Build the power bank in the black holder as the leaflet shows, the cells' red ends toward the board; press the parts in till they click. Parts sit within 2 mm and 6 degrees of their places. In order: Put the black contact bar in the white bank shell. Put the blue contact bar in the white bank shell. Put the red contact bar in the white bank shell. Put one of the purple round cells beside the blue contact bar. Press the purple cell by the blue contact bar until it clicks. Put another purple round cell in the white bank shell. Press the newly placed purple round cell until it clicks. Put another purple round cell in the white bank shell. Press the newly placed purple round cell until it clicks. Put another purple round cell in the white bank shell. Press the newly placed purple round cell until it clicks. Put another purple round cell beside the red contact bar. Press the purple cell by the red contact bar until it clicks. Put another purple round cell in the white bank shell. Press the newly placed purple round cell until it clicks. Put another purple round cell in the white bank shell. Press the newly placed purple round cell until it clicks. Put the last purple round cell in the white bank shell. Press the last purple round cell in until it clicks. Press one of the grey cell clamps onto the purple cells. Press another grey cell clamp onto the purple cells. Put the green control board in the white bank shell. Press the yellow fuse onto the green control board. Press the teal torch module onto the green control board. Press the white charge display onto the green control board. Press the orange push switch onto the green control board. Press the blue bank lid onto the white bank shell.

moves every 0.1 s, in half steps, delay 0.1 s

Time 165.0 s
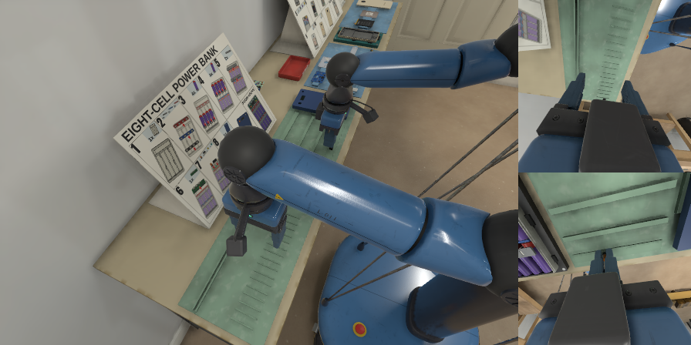C552 R540651390500600500542500591007e617576374 L492627311500600500591500458069e565576278

R497470500
R487468493
R470472485
R454470478
R440472469
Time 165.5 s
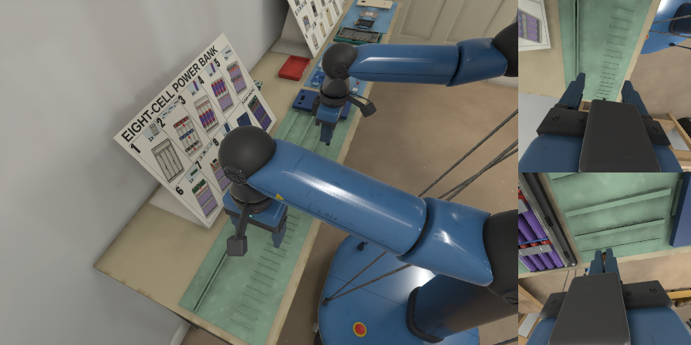C552 R536644388500600501542500591007e615576374 L492627311500600500591500458069e565576278

R423482461
R412492457
R406496455
R406498455
R407498454
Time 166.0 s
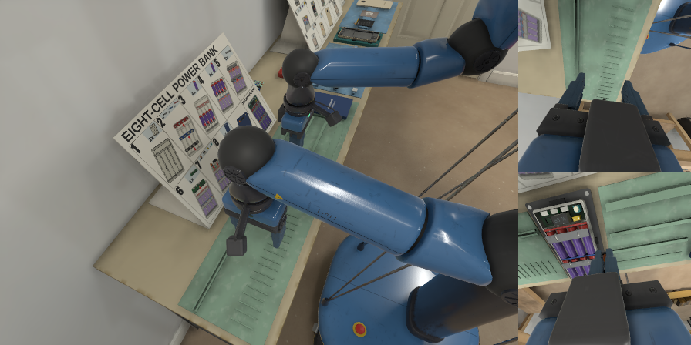C552 R513641377500600501543499591007e595575376 L492627311500600500591500458069e565576278

R410498454
R421500461
R437506468
R454512478
R468514482
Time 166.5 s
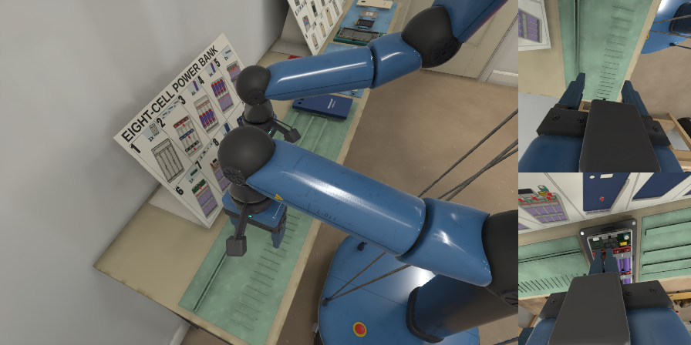C552 R492642366500600500543499591007e571567372 L492627311500600500591500458069e565576278

R483516491
R496516498
R501514502
R501508502
R500504500
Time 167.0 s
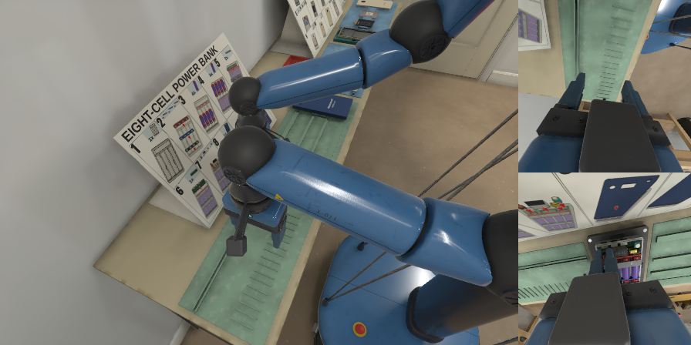C552 R489646365500600500542500591007e565564371 L492627311500600500591500458069e565576278

hold
hold
hold
R500498500
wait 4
R500502500
R500504500
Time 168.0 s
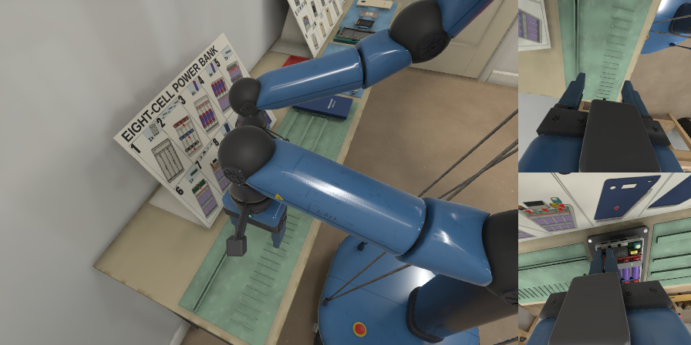C552 R489646365500600500542500591007e565564371 L492627311500600500591500458069e565576278

R498504501
R500504500
R501506502
R503508500
R500504500
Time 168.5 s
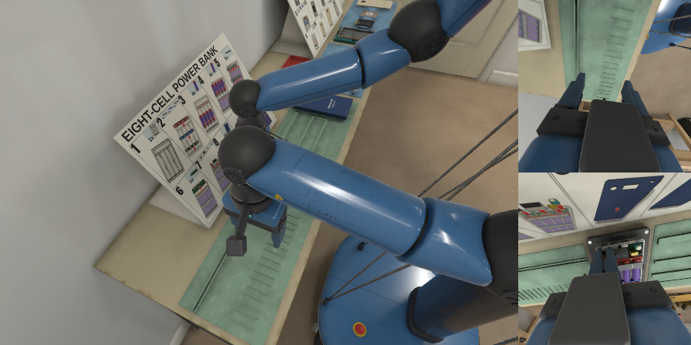C552 R489648365500600500542500591007e564563371 L492627311500600500591500458069e565576278

hold
hold
hold
R502500499498502501515
R502500499498502501507
R500500500500500500500
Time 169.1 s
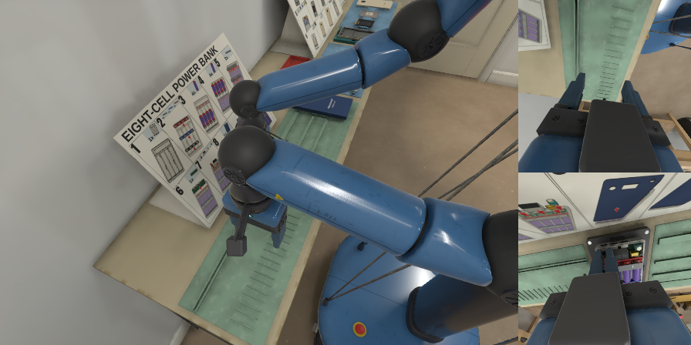C552 R489648365500600500543500590007e564563371 L492627311500600500591500458069e565576278

hold
R500500500
hold
hold
hold
R500490500
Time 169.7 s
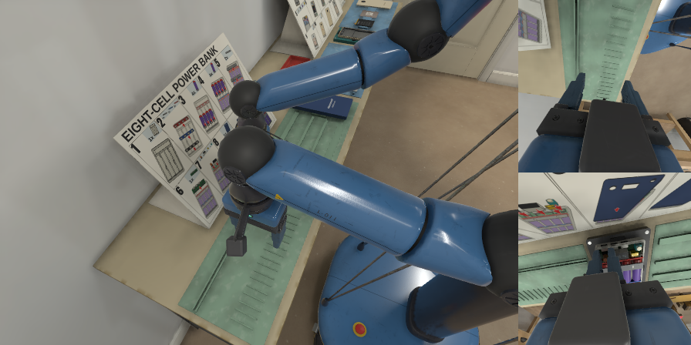C552 R489648365500600500543500590014e564563371 L492627311500600500591500458069e565576278

R502480503
R510478513
R520480525
R532482541498500501500
R539484553498498501540
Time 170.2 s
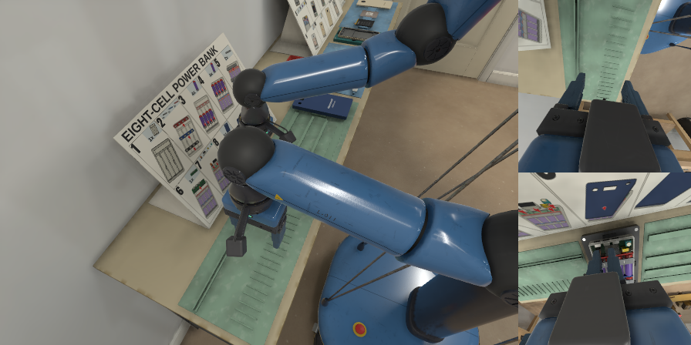C552 R491643369499600500543500590014e568566373 L492627310500600500591500458069e565576278

R548492567498498501540
R556500578498498501540
R560504583497498500540
R560504583497500500540
R560502583498500501540
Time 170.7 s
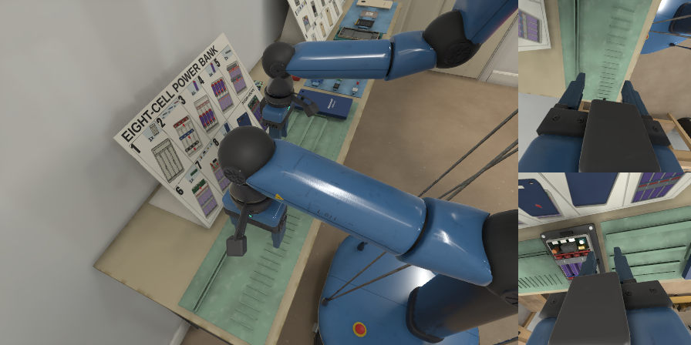C552 R506642389498600497541504591041e584572379 L492627311500600500591500458069e565576278

R562502581498498501540
R559504581500498500534
R560504583499498498500
R560502583
R560502583498500501500
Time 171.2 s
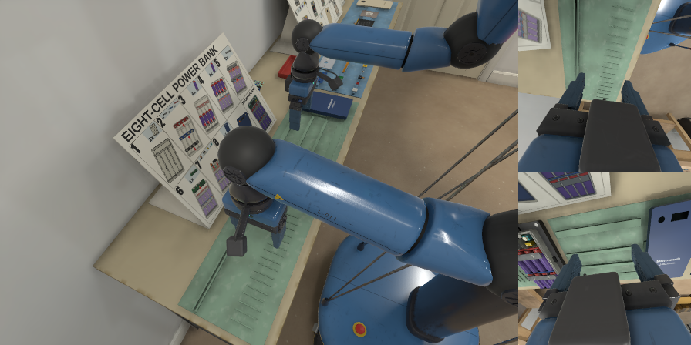C552 R523643412498600494540506591094e596575381 L492627311500600500591500458069e565576278

R560504583498500501500
R558504579498498501500
R549506568
R540510557
R529512543500500500500
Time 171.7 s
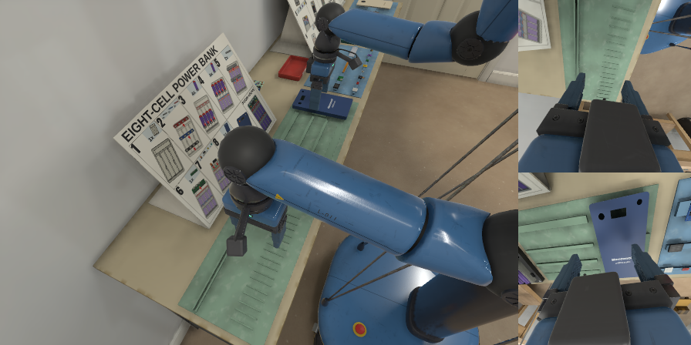C552 R538644432496600492539509592094e600575384 L492627311500600500591500458069e565576278

R521512529
R510510515
R504508505
hold
hold
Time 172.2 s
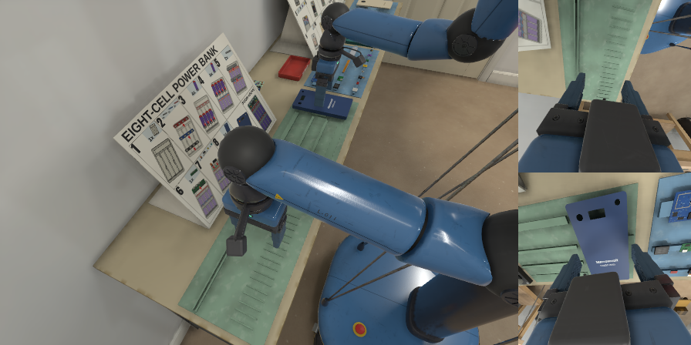C552 R542647438496600492539509592094e600575386 L492627311500600500591500458069e565576278

R500500500
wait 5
R500510500
R502520499
R502520499
R500514500
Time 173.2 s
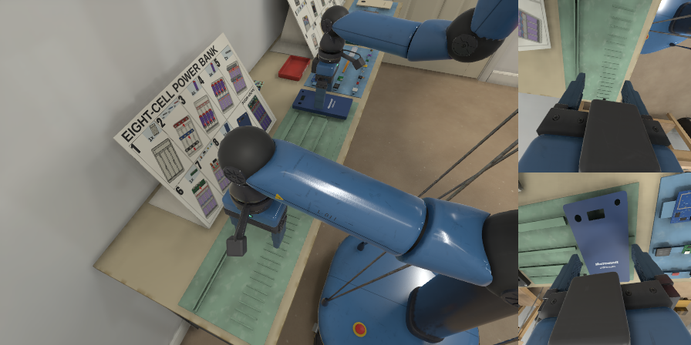C552 R542650437496600492539509592094e599575386 L492627311500600500591500458069e565576278

R499508498
R498502494
R498502494505500496500
R499504498509498495500
R499506498510498497500
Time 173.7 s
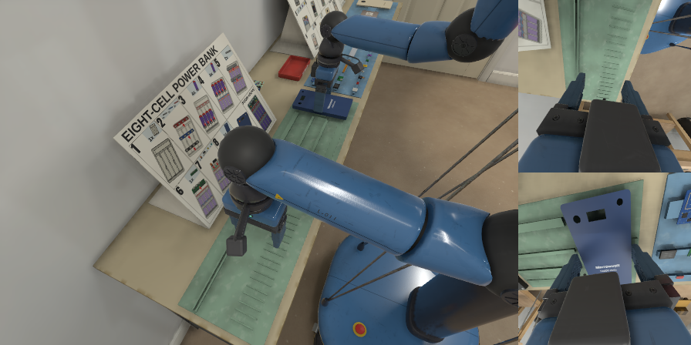C552 R542652437497600494539507592094e599575386 L492627311500600500591500458069e565576278

R500506497510500497500
hold
hold
hold
R500500500500500500460
R500500500500500500460
